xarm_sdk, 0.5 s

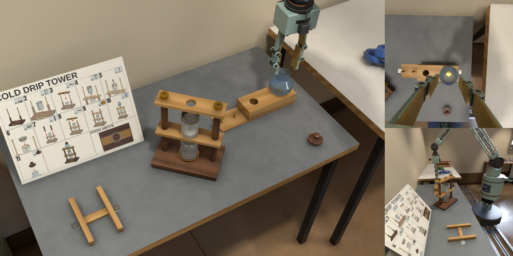R 707 -406 179, 0 0 -100, -56 -83 0, 68. Base. Camera 300 893 1275, 35 -58 -74, -84 -54 3
arm.set_servo_cartesian([707.0, -406.2, 178.8, -180.0, 0.3, -34.4])
arm.set_gripper_position(330)
base.move(0.0, 0.0, 0.0)

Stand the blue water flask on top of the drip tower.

arm.set_servo_cartesian([707.3, -405.7, 159.6, -180.1, 0.2, -34.5])
